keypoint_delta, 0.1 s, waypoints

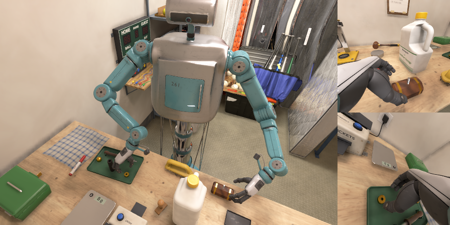R -225 854 566, 0 100 0, -87 0 -49, 44, tips 15 18 124, 21 76 125, 4 77 125. L 318 844 446, -60 74 29, 44 0 90, 72, tips 15 -3 125, 21 -90 126, 4 -91 125. Base. Camera 1829, 0 64 77, 100 -1 0

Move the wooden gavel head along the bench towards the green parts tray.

R500505500504500502496500498t501499500i500501501m500500500 L500499500502500504498500496t500500500i500500500m500500500 B501500500
